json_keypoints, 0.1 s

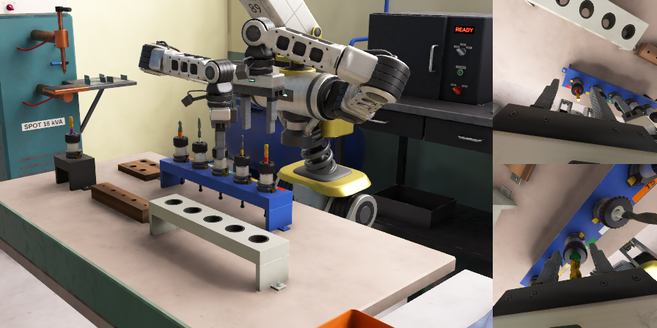R 315 -1 150, 0 0 -100, -55 -83 0, 54. L 364 212 262, 0 0 -100, 21 -98 0, 58. Base. Camera 1236 1234 561, -61 -74 -28, -77 63 0
{"right": {"points": [314.8, -0.9, 270.0, 335.7, 30.1, 150.0, 294.8, -31.8, 149.9]}, "left": {"points": [364.9, 212.5, 381.5, 372.6, 173.8, 261.6, 356.4, 250.5, 261.5]}, "base": [0.0, 0.0, 0.000]}

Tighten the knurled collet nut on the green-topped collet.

{"right": {"points": [314.8, -1.0, 269.6, 319.5, 36.0, 149.7, 310.6, -37.6, 149.5]}, "left": {"points": [365.0, 212.5, 381.4, 372.6, 173.9, 261.5, 356.4, 250.6, 261.4]}, "base": [0.0, -0.1, 0.000]}
